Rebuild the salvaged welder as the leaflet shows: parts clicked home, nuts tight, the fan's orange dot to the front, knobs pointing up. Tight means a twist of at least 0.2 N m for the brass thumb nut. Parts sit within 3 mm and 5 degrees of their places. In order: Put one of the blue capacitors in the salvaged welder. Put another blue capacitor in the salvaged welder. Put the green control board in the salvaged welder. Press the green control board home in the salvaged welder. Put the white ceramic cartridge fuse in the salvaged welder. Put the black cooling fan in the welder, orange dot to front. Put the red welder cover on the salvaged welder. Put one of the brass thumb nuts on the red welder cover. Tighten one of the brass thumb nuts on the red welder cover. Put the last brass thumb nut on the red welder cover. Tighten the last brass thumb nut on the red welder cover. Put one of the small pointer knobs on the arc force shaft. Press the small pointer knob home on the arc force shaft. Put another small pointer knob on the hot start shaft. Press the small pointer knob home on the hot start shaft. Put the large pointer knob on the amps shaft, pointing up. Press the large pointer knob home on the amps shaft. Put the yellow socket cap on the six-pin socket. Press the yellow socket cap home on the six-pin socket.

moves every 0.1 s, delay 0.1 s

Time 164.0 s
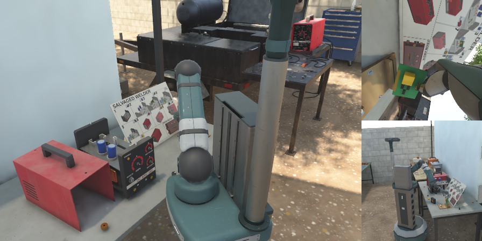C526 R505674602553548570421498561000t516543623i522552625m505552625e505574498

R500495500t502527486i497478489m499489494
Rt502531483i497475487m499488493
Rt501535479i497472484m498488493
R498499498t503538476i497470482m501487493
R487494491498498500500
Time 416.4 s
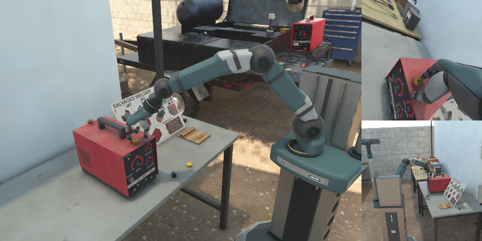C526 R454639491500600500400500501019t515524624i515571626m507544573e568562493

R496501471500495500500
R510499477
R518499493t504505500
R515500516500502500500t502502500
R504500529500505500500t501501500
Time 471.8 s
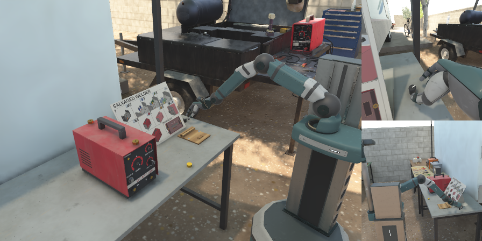C526 R508690645438577487480500598025t515519624i515574626m506543574e599592584

R493510498
R495506499
R497504499
hold
R500500500
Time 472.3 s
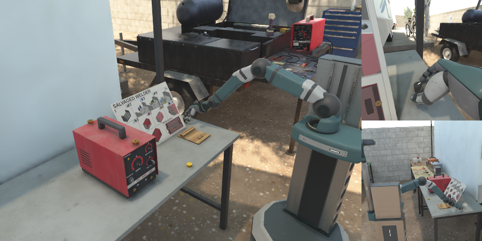C526 R504696644438577486478500598025t515519624i515574626m506543574e597597584

R500500500500500500500t500505500i500494499
hold
Ri500495500
Rt500504500i500496500
hold
Rt500504500i500495500
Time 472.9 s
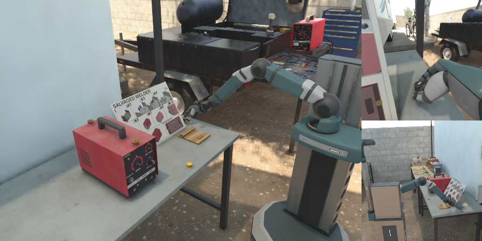C526 R504696644438577486478500598016t515525624i516568625m506543574e597598584

Rt500504500
Rt500504500i500496500
Rt500504500i500495500
Rt500504500i500495500
Rt500503499i500497499
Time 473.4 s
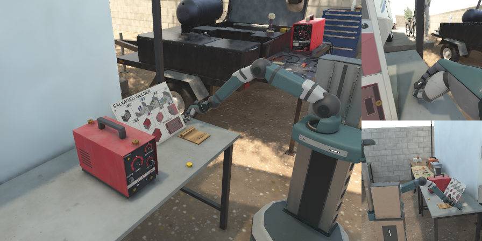C526 R504696644438577486478500598010t516529624i516564626m506543574e597598584

Rt500509497i501492497m500500498
Rt501514495i502487495m500500497
Rt501515495i502486495
R500499500t501515496i502486495m500500497
R500495500m500500497
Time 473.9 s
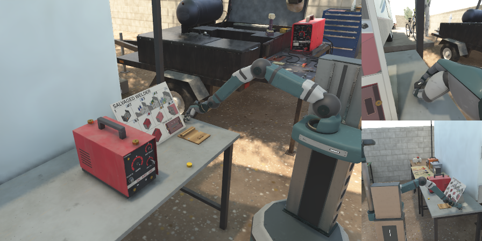C526 R504696644438577486478500598007t516531624i515562625m506544572e597598584

R500489500m500500497
R500482500m500500497
R500478500
R500476500m500500497
R500479500
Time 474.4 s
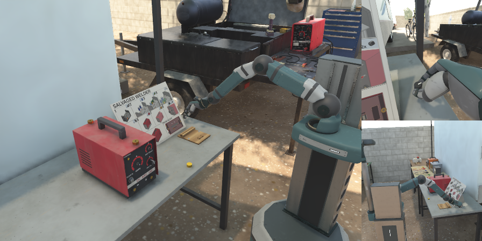C526 R504689644438577486478500598007t516530624i515561625m506544568e598593583

R500487500m500500497
R500495500
hold
Rm500501498
R501499497501499500500
R507496484502497499500
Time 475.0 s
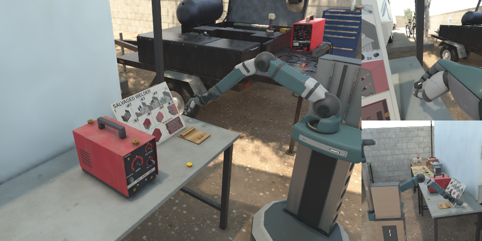C526 R504683644438577486478500598008t516530624i515561625m506544564e600589582

R513492469504494498500
R518488455506491497500
R521486448507489496500
R523486444507488495500
R523486442507488495500
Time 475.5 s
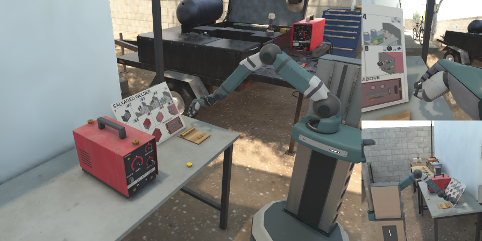C526 R511679627442580486467493594008t516530624i515561625m506545563e604576575

R522486442507487496500
R521486442507487496500
R519486443507486496500
R515487444507485496500
R507490446508484496500
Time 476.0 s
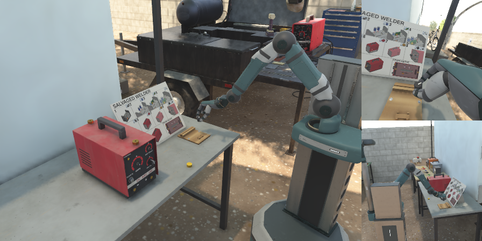C526 R524671598452586485445484582008t516530624i515561625m506545563e613561561

R498492448509483497500
R488495451509483497500
R480497453509482497500
R473498454510482497500
R470499455511481498500
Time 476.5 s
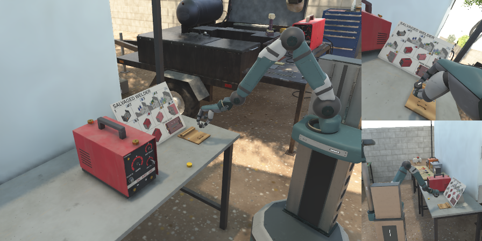C526 R524668575460591486425476562008t516530624i515561625m506545563e615556550

R470500457511483498500
R472499461509484499500
R477499467508487500500
R483500474506490500500
R491500485503495500500
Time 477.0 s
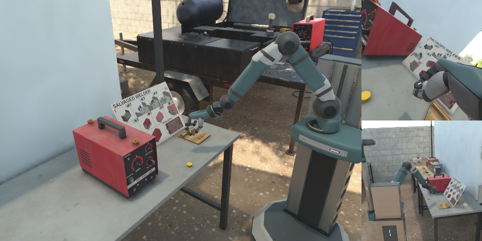C526 R508668553467594494409470528008t516530624i515561625m506545563e609560543

hold
hold
hold
B499500499
B495500489
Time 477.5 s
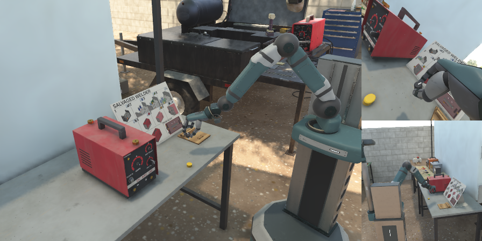C526 R506668549468594495408470523008t516530624i515561625m506545563e608561542

B487500472
R500499502 B479501457
B477501454
B482501464
B492500483
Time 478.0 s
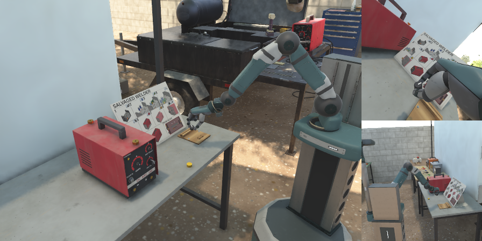C526 R513668572467594498410470532008t516530624i515561625m506545563e613561554

R499501498
hold
hold
hold
hold
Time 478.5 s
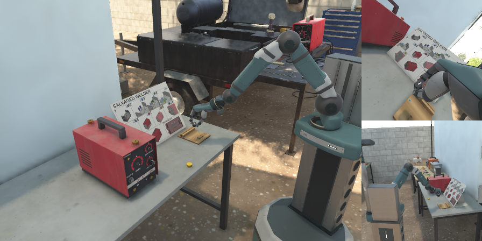C526 R515668577467594499411470535008t516530624i515561625m506545563e615561557

Rt500515495
hold
hold
R494498486503495503500
R488495471507491506500
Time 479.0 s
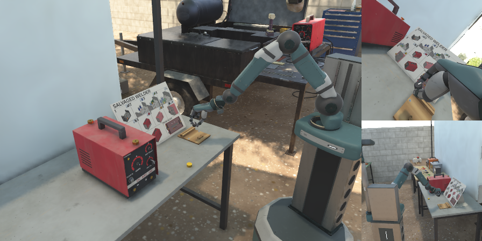C526 R515668577467594499411470535008t515531624i515562625m506545563e615561557

R484494458509487508500
R482493452510486510500
R480492449511485511500
R479493447511486512500
R479492446510486512500
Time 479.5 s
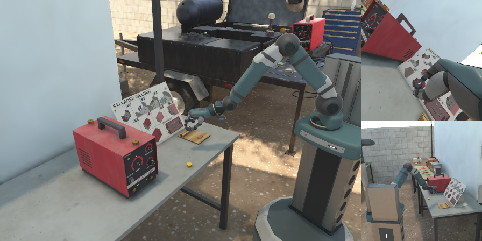C526 R506664557453588505412453509008t515531624i515562625m506545563e611563549

R479493446510487512500
R479492446510487513500
R479493445510488514500
R479493445509489514500
R479493445509490515500
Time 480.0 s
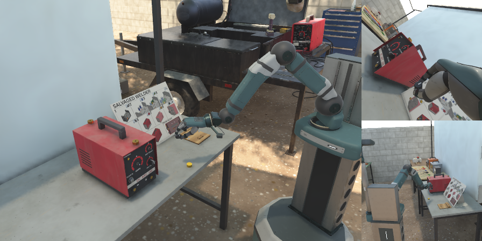C526 R494660529433573508427435478008t515531624i515562625m506545563e604569539

R478492445509490515500
R478493445509491515500
R479493449507492515500
R480494454506494514500
R482495465505496511500
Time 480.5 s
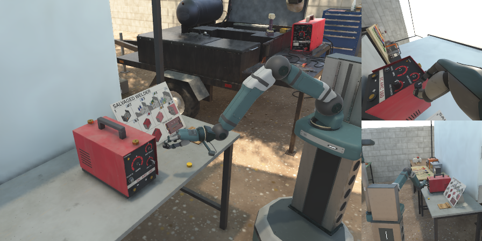C526 R482655501415552505451424456008t515531624i515562625m506545563e596581527

R485497476504498508500
R487498489502499505500
R488498497500500503500
R492499501
hold
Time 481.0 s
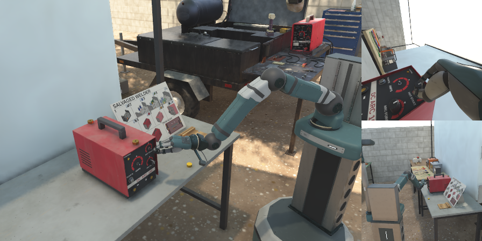C526 R474653491409540504463422450008t515531624i515562625m506545563e592591523

hold
hold
R500500500499500501500
R499500500498500503500
R498501501497500505500
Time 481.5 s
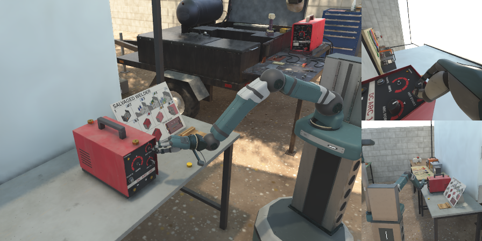C526 R472653491408539504465420451008t515531624i515562625m506545563e592592523

R497501501497500505500
R497501501497500504500
R496500502
R496499503
R496500504500501500500
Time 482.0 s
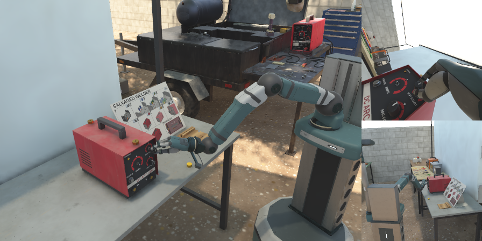C526 R471653491406533503470416455008t515531624i515562625m506545563e590596523

R496500504
R495500504
R495499503
R496499503500501500500
R496499503
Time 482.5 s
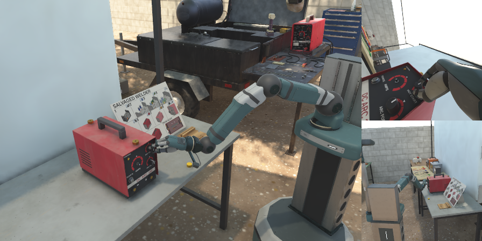C526 R468653493406533504469416455008t515530624i515561625m506545563e589597524

R495500503
R500500500500500500500
R501500499
hold
hold
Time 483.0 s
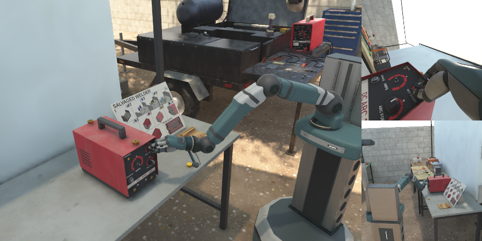C526 R468653494406533504469416455008t515530624i515561625m506545563e589597524

hold
hold
R500500500502500500500
R500500499503500499500
R500500499503500498500
R500499499502500498500t501512497i502490497
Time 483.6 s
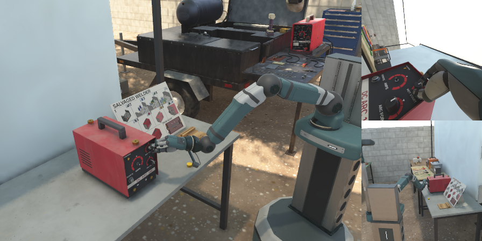C526 R468653493406533505468417453008t515530624i515561625m506545563e589597524

Rt500504499i500497499
Rt500499500i500501500
Rt500497500i500503500
R500500500t500495500i500505500
Rt500494500i500507500m500499505
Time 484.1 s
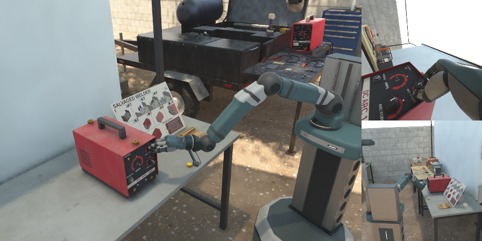C526 R468653493406535506467419452010t515529624i515563625m506545563e590596524

Rm500499506
Rt500498500m500500506
Rm500500506
Ri500501500m500500506
Rm500499504
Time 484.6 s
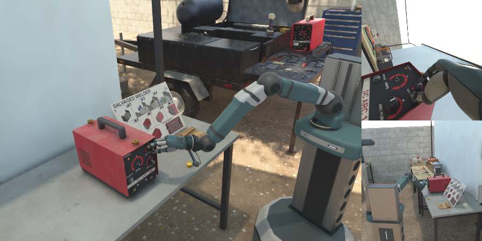C526 R468653493406535506467419452020t515523624i515570625m506544570e589596524

Rm500500502
R501500499m500500501
R504500497501500500500
R506500495502499501500
R508500494505500503500
